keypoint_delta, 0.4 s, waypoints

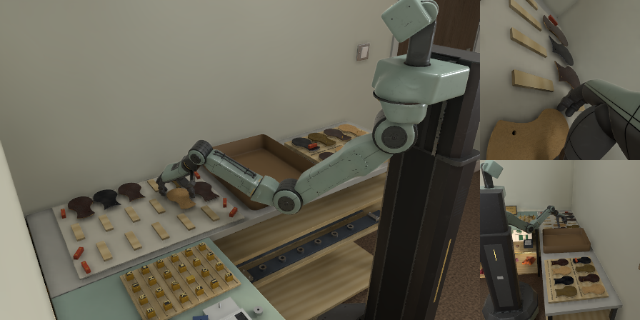R -261 850 1397, 5 93 35, -97 -3 24, 99, tips 19 -3 149, 31 115 150, 8 115 150, -13 48 80. Base. Camera 879, -1 45 89, 100 2 0

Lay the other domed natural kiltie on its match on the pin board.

R500500501494501501504502496t500504500i500496500m500497500r500500500 B500500500
